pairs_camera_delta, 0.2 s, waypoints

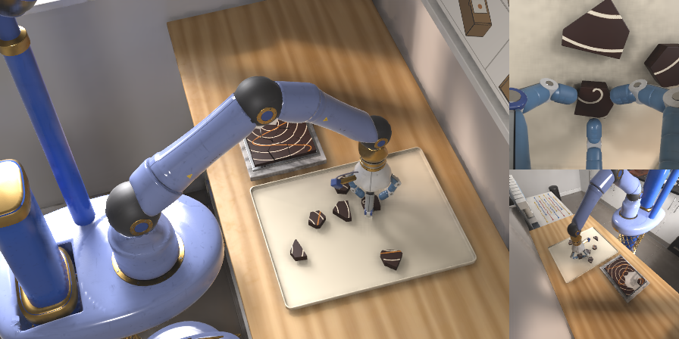R 280 78 1952, 8 63 77, 19 -77 61, 41, tips 0 -29 133, 24 14 133, -25 14 133. Base. Camera 2428, -8 -63 -77

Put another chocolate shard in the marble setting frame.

position x=+0 y=+0 z=+0 grip=-8 thumb thumb_x=+0 thumb_y=+6 thumb_z=+0 index index_x=-4 index_y=-2 index_z=+0 middle middle_x=+4 middle_y=-2 middle_z=+0 | base forward=+0 left=+0 turn_left=+0.0
